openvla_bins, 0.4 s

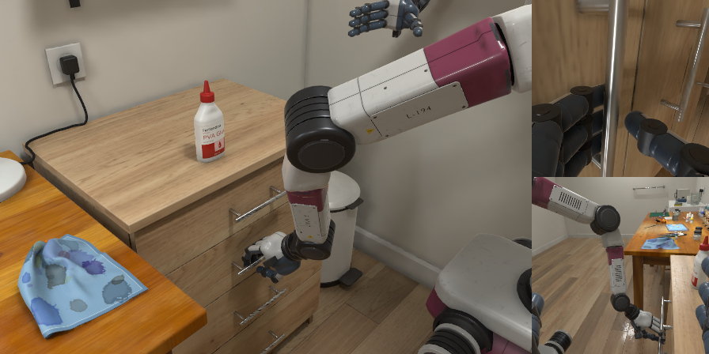R 269 -339 1082, -48 53 -70, -88 -26 40, 126, tips 0 -75 145, 23 74 147, 0 74 147, -23 74 147. L -17 207 1129, -50 38 78, 53 85 -7, 8, tips 0 13 145, 23 -13 148, 0 -13 148, -23 -14 148. Camera 800, 0 -86 -52

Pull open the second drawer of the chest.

128 128 128 128 128 128 255 128 128 128 128 128 128 128 128 128 128 128 128 151 140 108 128 128 128 0 128 125 128 128 126 128 128 128 128 128 128 128
